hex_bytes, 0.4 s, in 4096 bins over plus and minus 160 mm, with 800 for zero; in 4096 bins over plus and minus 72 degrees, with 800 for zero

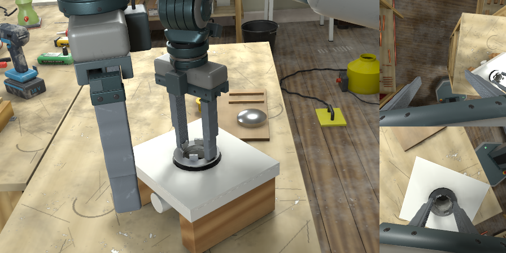R -25 476 762, 0 100 0, 74 0 -67, 57. L -94 282 434, 0 100 0, -18 0 98, 128. Base. Camera 613, -4 50 87, 100 8 0

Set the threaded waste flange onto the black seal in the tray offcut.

8008008008037FDC32A20800800800800800800000800800800
